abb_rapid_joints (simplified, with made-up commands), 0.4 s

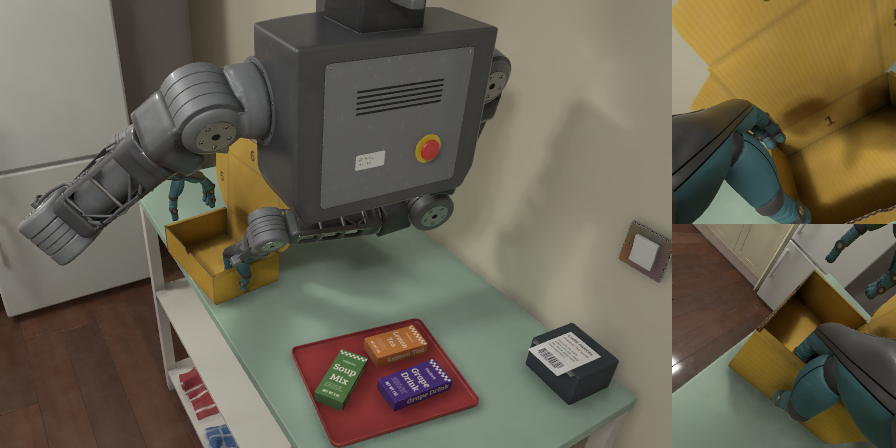R joints 14 6 -83 98 -20 -84 69, 267 125 30, -1 -7 -100, 97 24 -2, 3, tips 16 41 122, 20 59 124, 4 58 123, -12 57 121. L joints 25 44 -40 98 80 -66 -49, 468 164 130, -5 -5 -100, -21 98 -4, 80, tips 15 1 125, 21 -94 125, 4 -94 125, -12 -95 122. Torso joints 615. Base. Camera -738 481 865, 73 -43 -53, -48 -87 5
T_ROB_R: MoveAbsJ [14.0,5.9,-82.7,98.1,-19.9,-84.3,69.1], v10, fine, tool0;
T_ROB_R: g_MoveTo 2.8;
T_ROB_R: Set_thumb [15.8,41.0,122.3];
T_ROB_R: Set_index [19.7,59.3,123.8];
T_ROB_R: Set_middle [4.3,58.4,123.0];
T_ROB_R: Set_ring [-12.0,57.1,120.7];
T_ROB_L: MoveAbsJ [25.4,43.6,-40.3,98.0,80.2,-66.0,-49.4], v10, fine, tool0;
T_ROB_L: g_MoveTo 79.7;
T_ROB_L: Set_thumb [14.8,0.6,124.5];
T_ROB_L: Set_index [20.6,-94.3,125.1];
T_ROB_L: Set_middle [3.6,-93.8,124.8];
T_ROB_L: Set_ring [-12.3,-94.9,121.6];
Set_torso [615.3];
Set_base [0.0,0.0,0.0];

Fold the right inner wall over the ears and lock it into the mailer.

T_ROB_R: MoveAbsJ [13.9,6.0,-82.7,98.3,-19.9,-84.4,69.2], v150, fine, tool0;
T_ROB_R: g_MoveTo 0.0;
T_ROB_R: Set_thumb [18.2,73.9,103.3];
T_ROB_R: Set_index [19.7,39.3,114.8];
T_ROB_R: Set_middle [4.9,48.9,118.9];
T_ROB_R: Set_ring [-11.5,51.5,118.4];
T_ROB_L: MoveAbsJ [25.3,43.6,-40.4,98.1,80.2,-65.9,-49.3], v150, fine, tool0;
T_ROB_L: g_MoveTo 79.9;
T_ROB_L: Set_thumb [14.7,0.9,124.3];
T_ROB_L: Set_index [20.7,-94.4,125.0];
T_ROB_L: Set_middle [3.6,-94.0,124.8];
T_ROB_L: Set_ring [-12.1,-94.5,121.4];
Set_base [-44.6,-2.5,0.0];
